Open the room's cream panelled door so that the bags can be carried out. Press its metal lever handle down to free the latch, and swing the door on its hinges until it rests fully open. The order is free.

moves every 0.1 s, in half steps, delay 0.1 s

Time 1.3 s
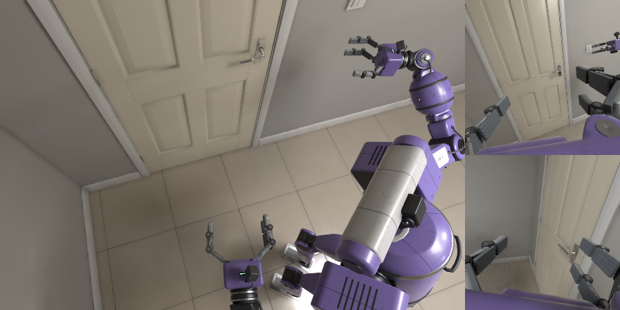C564 R615693440400507504504509599128e705725367 L511687292493507599600497508128e547715159

hold
R494510502497502500500 L500500497
R485528506489506498500 L501500494497500500500
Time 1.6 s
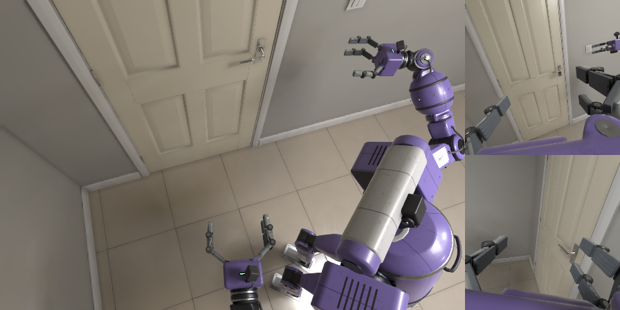C564 R615693440400507504505509599128e705725367 L511687292493507599600497508128e547715159

R478546511483512497500 L500500493494500499500
R471560514479516498500 L500500493494500499500
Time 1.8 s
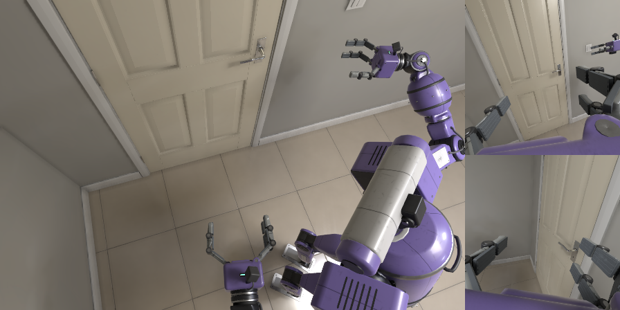C564 R613697441401508507508515599128e706725367 L511687291493508599600497508128e548715159

R463568514476518498500 L501500492494500499500
R462574515473520497496 L502500489493500500500
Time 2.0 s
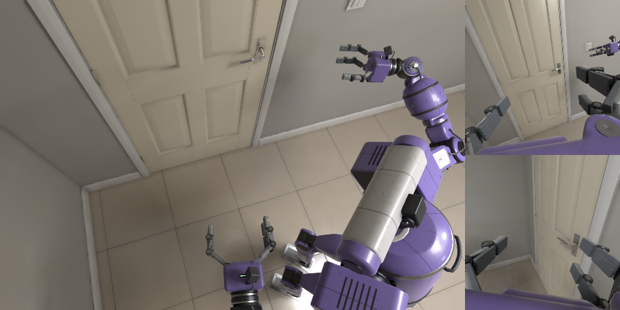C564 R609704442401510512514523596128e706726365 L511687290493511599600497508128e548714158

R461574514473522500500 L501502487493500500500
R461572511474524502500 L501502487493500500500
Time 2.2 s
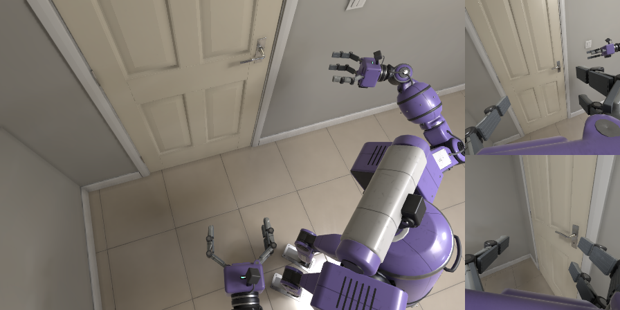C564 R605712444402512518521533592124e707726363 L511687289493513599600497508128e549713158

R460570509474526504500 L501500487492502499500
R460568509474526504496 L502500486490502500500
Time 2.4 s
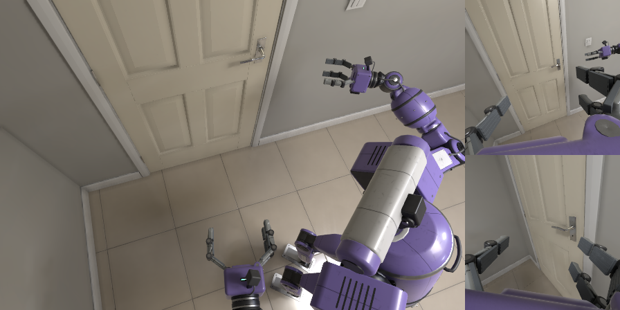C564 R600720445404513526529542586124e707727362 L512687287493516598600497508128e549713158

R460564509475526506500 L501500484490500500500
R460560509477526506497 L501502484490500500500
